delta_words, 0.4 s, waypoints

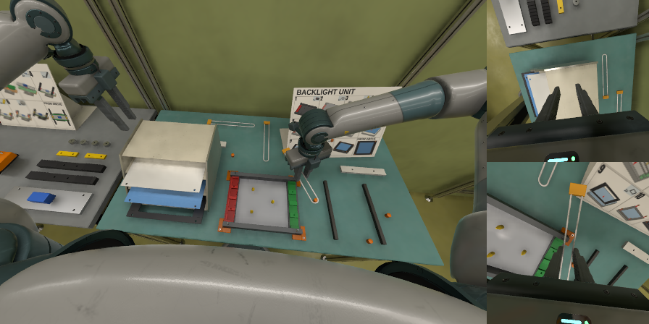R 223 552 289, 16 99 -2, 95 -15 28, 26. L -374 370 392, 0 100 0, 10 0 100, 40. Base. Head 6 57. Camera 636, 0 84 54, 100 0 0

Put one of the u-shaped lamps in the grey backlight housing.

R left 64 near 3 tipnear 2 ccw 37 tipleft 5 close 5 L right 1 tipaway 0 B500500500 E499499
